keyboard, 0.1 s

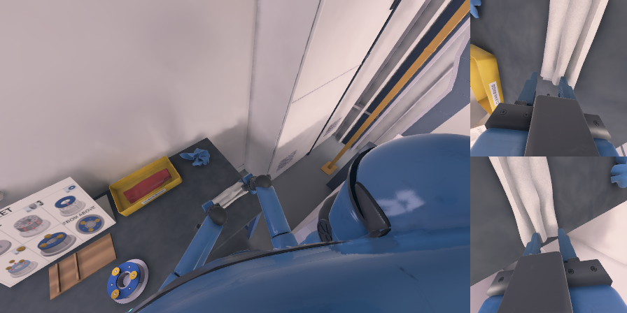R 47 852 424, -32 85 41, -51 -53 68, 38. L -138 852 285, -32 85 41, 52 52 -68, 44. Base. Camera 888, 0 81 58, 100 0 0

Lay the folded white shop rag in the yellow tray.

R> d1 r1 k2 l2 z12 L> d1 k3 l2 z6
